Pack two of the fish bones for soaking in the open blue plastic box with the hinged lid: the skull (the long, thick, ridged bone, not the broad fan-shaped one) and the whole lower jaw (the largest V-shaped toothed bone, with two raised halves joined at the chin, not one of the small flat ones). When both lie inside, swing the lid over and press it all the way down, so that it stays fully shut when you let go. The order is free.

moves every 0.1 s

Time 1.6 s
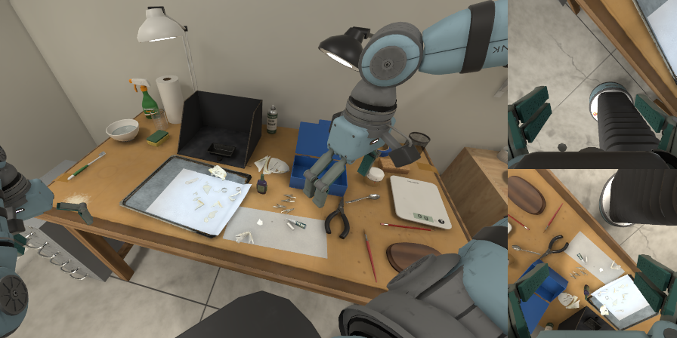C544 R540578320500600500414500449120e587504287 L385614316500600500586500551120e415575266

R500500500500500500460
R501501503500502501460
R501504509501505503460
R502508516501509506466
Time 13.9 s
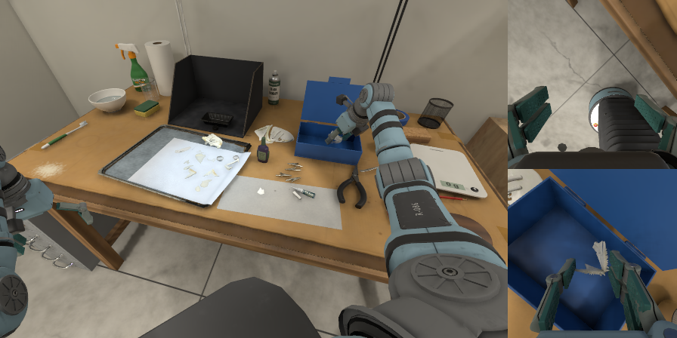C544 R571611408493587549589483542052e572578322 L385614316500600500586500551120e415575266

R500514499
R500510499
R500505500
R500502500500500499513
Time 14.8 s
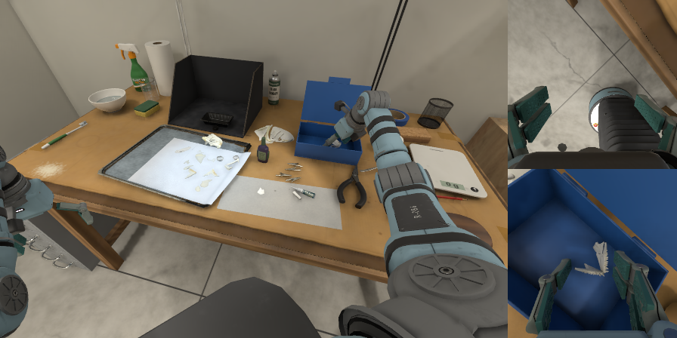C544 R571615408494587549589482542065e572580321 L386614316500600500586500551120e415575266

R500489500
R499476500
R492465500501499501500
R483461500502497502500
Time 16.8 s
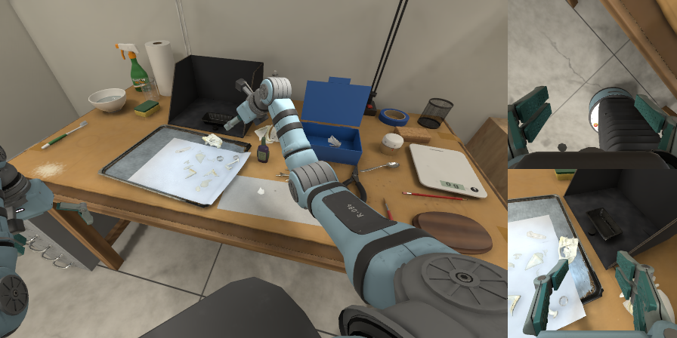C544 R483595409454567558570488570073e529584326 L386614316500600500586500551120e415575266

R455509500505494504500
R462508500505494504500
R472506499503495504500
R482505499502497503500
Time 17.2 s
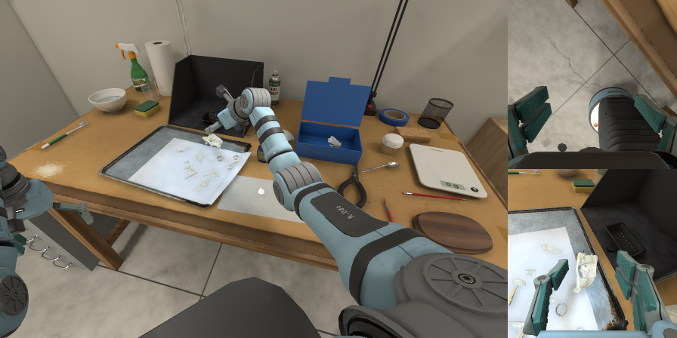C544 R468598409446562557565488575073e521583324 L386614316500600500586500551120e415575266

R491503500
R498501500
hold
hold
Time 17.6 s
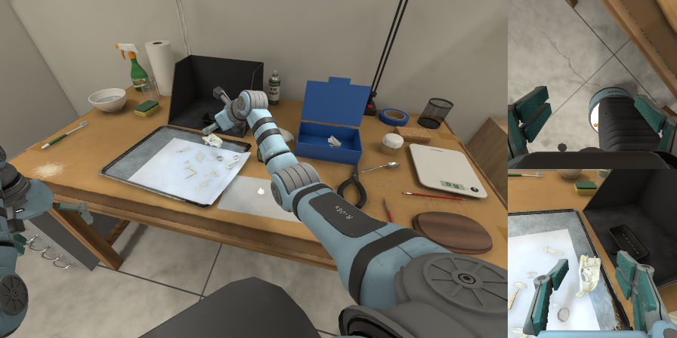C544 R467599409445561557565488575073e520583324 L386614316500600500586500551120e415575266

R499508502
R497516504
R496523505
R496526505
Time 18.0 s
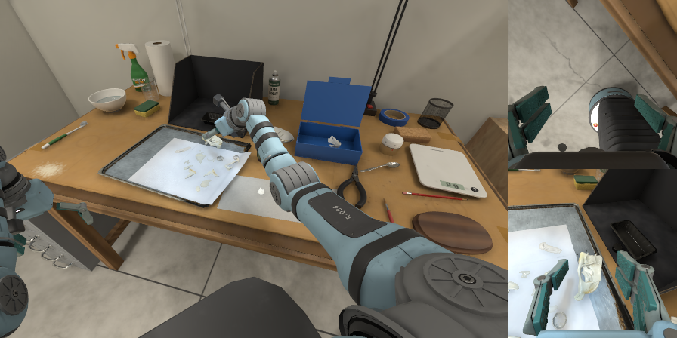C544 R465606411445561557565488575073e520582324 L386614316500600500586500551120e415575266

R496525505
R497521504
R498515503
R499511502
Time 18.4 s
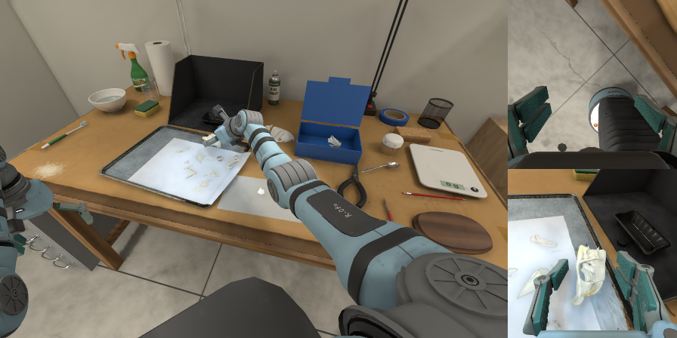C544 R464614413445561557565488575073e518581324 L386614316500600500586500551120e415575266

hold
R500501500
hold
R500500500500499500500
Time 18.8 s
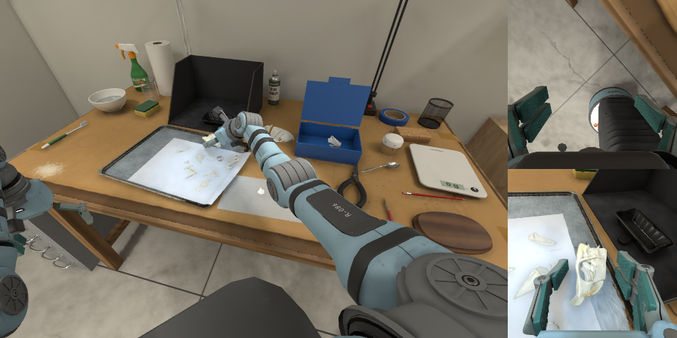C544 R464615413445561557565488575073e518580324 L386614316500600500586500551120e415575266

R500500500500499500468
hold
hold
hold
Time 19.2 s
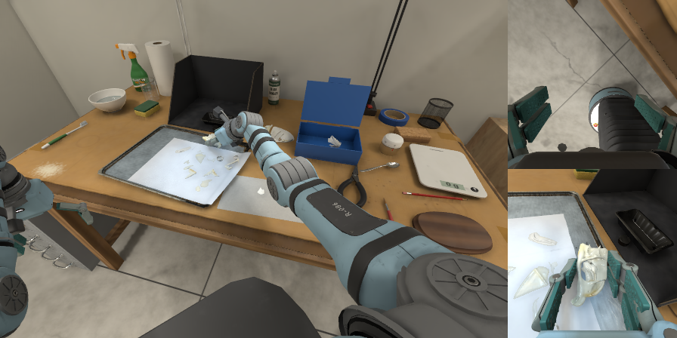C544 R464615413444561557564488576046e518580324 L386614316500600500586500551120e415575266

hold
hold
R500500500500500500493
R500500500500500500504
hold
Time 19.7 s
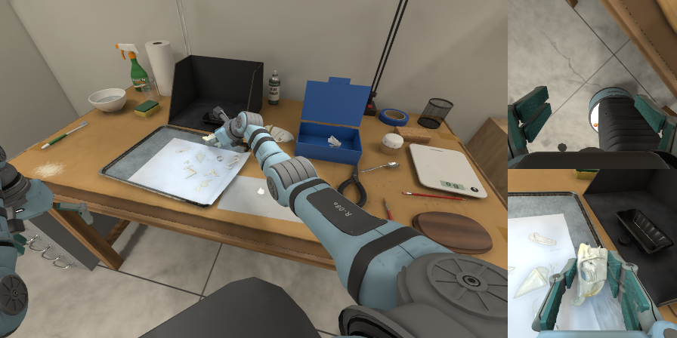C544 R464615413444561557564488576046e518579324 L386614316500600500586500551120e415575266

hold
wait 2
R500489500
R503477500
R512467499499501500500
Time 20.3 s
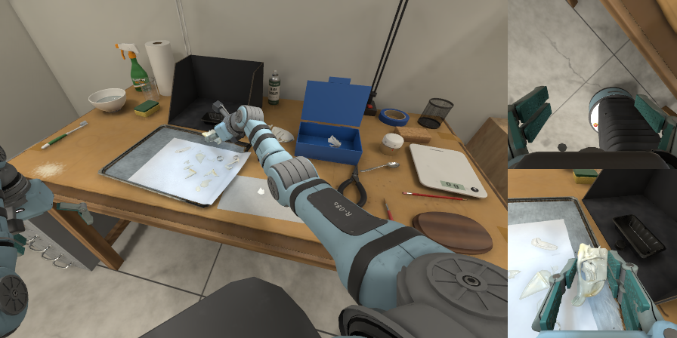C544 R465609413445561557564488576046e518579324 L386614316500600500586500551120e415575266

R522461499498503500500
R532463499497503501500
R540468500496503501500
R545473500496503501500
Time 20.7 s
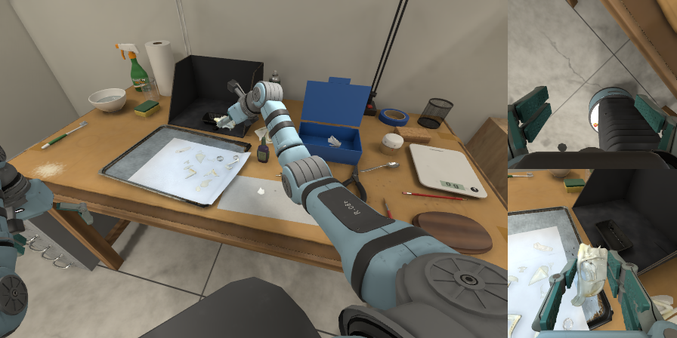C544 R479594413447563557568492573046e526580326 L386614316500600500586500551120e415575266

R548476500496504501500
R549481499496504501500
R549485499496503500500
R550488499496503500500
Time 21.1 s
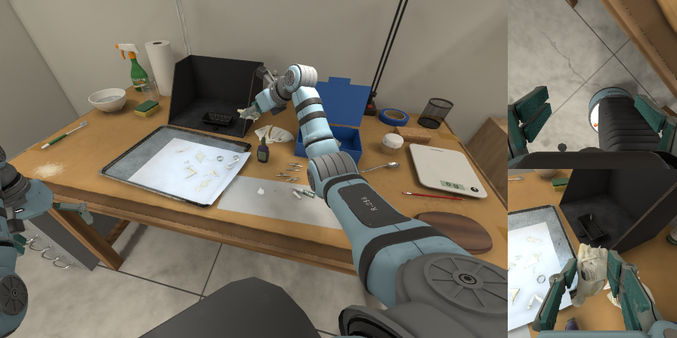C544 R500587412450566556572496569046e539579329 L386614316500600500586500551120e415575266

R552491500496504501500
R552495500497504501500
R554498499496504500500
R553501499496504500500
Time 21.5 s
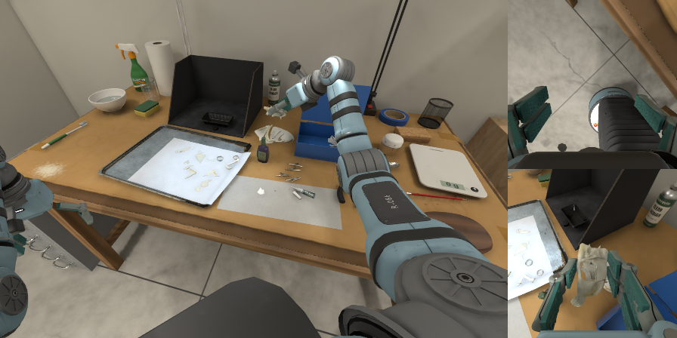C544 R522585412452568555576500565046e553577329 L386614316500600500586500551120e415575266

R553504499496504500500
R551508499497504500500
R550511499496504500500
R544513499496504500500
